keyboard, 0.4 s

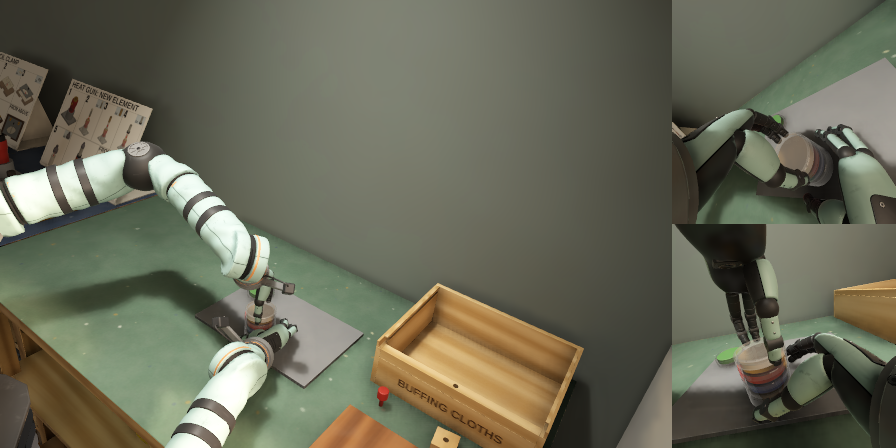R -77 661 778, -35 54 77, 87 -11 47, 77, tips 13 -5 104, 18 84 105, 3 85 105. L -83 615 793, 0 100 0, -10 0 -100, 54, tips 13 -6 105, 18 -73 105, 3 -73 105. Base. Camera 693, 5 46 89, 99 -10 0

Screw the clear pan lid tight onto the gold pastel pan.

R> a5 f7 w13 L> f3 x15
